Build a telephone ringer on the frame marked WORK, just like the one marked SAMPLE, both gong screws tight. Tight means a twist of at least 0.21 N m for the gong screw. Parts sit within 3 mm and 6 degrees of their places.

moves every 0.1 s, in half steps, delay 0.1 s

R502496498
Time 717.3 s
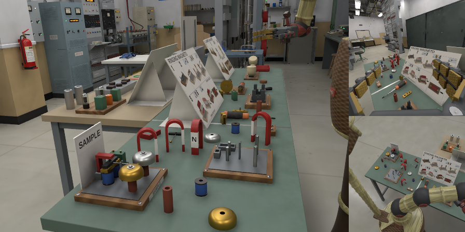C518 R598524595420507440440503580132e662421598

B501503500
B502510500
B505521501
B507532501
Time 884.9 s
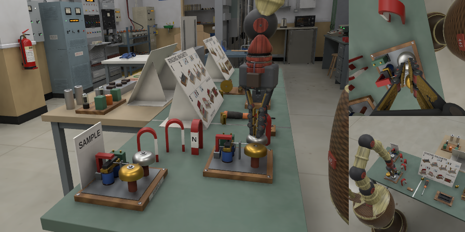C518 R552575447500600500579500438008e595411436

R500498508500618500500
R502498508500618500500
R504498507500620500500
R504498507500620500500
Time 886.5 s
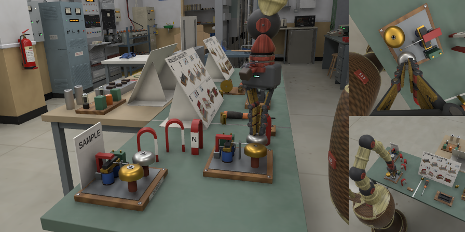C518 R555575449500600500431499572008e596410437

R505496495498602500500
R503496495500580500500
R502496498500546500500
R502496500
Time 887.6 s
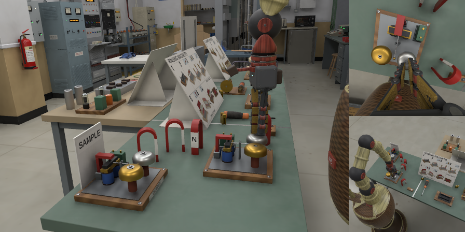C518 R555575448500600500501500600008e597410437

hold
hold
hold
hold
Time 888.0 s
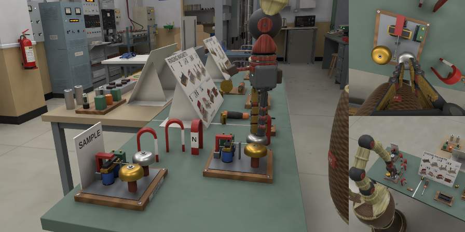C518 R555575448500600500501500600014e597410437

hold
R502494500
R502490500
R502490502498486500500
R503492504500460500500
R501494506500430500500
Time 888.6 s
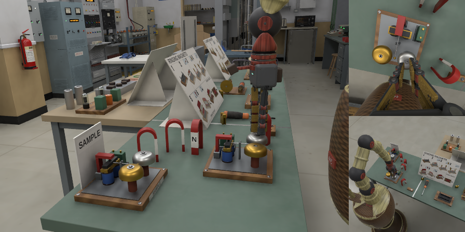C518 R555574448500600500498500600014e598409437

R499496506500404500500
R500498508500390500500
R497498507500384500500
R497496507500384500500
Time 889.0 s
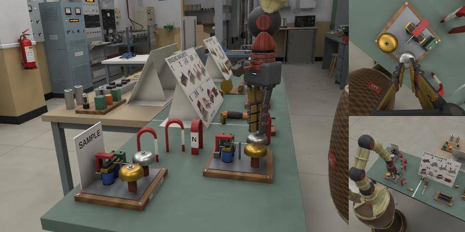C518 R555574449500600500442500582014e598409437

R495496505500384500500
R495496503500384500500
R494498501500384500500
R496498499500384500500
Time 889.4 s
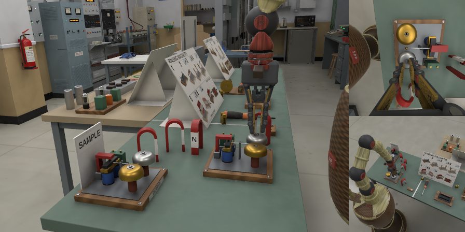C518 R554574450500600500401500515014e597410438

R498498498500382500500
R498498498500392500500
R498500498500410500500
R500502498500440500500
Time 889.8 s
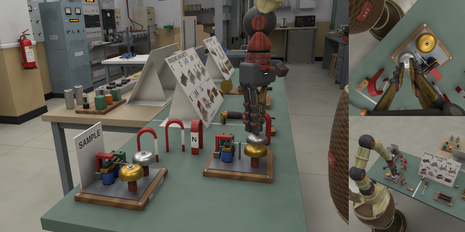C518 R553574449500600500420500440014e596410437

R502504500500470500500
R502504500
R502502502
hold
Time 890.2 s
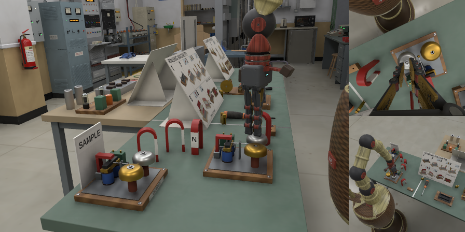C518 R552575449500600500439500420014e595411437

R502498502
hold
hold
R502498502500500500486
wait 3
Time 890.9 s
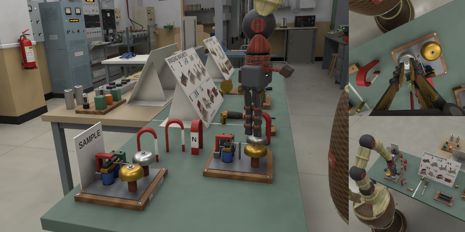C518 R552575449500600500439500421013e595411438

hold
hold
hold
hold
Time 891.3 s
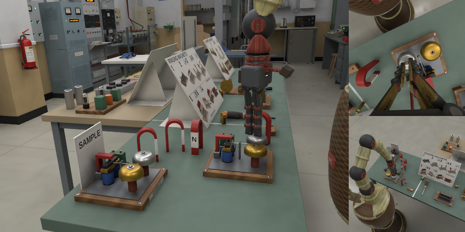C518 R552575449500600500439500421008e595411438

R502498502500514500500
R505498503500540500500
R505498505500570502500
R507498505500596502500
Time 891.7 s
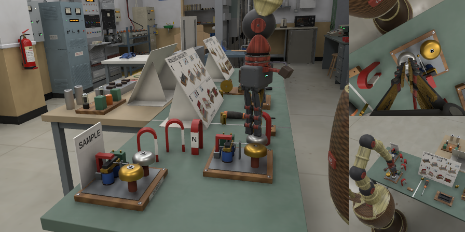C518 R552575449500600500430500428007e595411438

R509498504500610500500
R509498502500616500500
R511498502500616500500
R510498500500616500500
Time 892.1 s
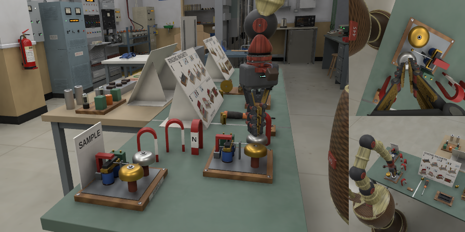C518 R553575450500600500400500491007e596411438

R510498498500616500500
R510498498500616500500
R507498496498618500500
R507498495498618500500
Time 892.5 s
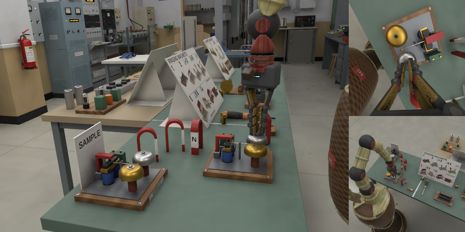C518 R555575449500600500424500566007e596410437

R505496495500608500500
R503496495500590500500
R504496497500562500500
R502496500498530500500
